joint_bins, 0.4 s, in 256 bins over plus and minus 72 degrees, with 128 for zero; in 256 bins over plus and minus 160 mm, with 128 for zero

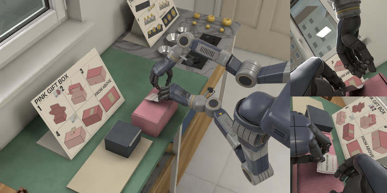R joints -17 69 -11 34 36 -78 -48, 629 89 134, -1 -3 -100, 32 95 -3, 27, tips 15 26 124, 21 68 125, 4 68 125, -13 68 121, -27 71 109. L joints -87 19 72 94 -94 -39 75, 572 137 137, 72 31 -62, -55 -27 -79, 0, tips 14 -37 124, 20 -49 125, 4 -54 125, -12 -48 121, -28 -50 109. Torso joints 532. Camera -306 964 1212, 57 -47 -67, -64 -77 0

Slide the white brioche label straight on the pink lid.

128 128 128 128 128 128 128 73 128 128 128 128 128 128 128 128 128 128 128 128 128 128 128 127 128 127 125 123 120 142 50 129 135 127 128 121 127 128 124 128 128 118 128 128 120 128 128
